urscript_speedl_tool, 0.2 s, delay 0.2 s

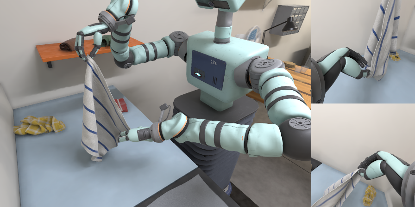R -197 192 547, -12 93 -34, -88 -26 -40, 0, tips 13 37 102, 19 47 105, 4 45 104. L -87 447 492, -53 63 57, 81 17 56, 17, tips 13 -24 104, 18 -54 106, 4 -54 105. Base. Camera 1414, 2 53 85, 100 -3 0

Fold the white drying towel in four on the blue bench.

speedl(in_tool([0.000, 0.000, 0.000, 0.00, 0.00, 0.00]), a=5) # right
rq_move(255) # right
set_thumb([0.000, 0.000, 0.000]) # right
set_index([0.000, 0.000, 0.000]) # right
set_middle([0.000, 0.000, 0.000]) # right
speedl(in_tool([0.000, 0.000, 0.000, 0.00, 0.00, 0.00]), a=5) # left
rq_move(178) # left
set_thumb([-0.001, 0.015, -0.001]) # left
set_index([0.000, -0.017, 0.001]) # left
set_middle([0.000, -0.016, 0.000]) # left
set_base([0.000, 0.000, 0.00])
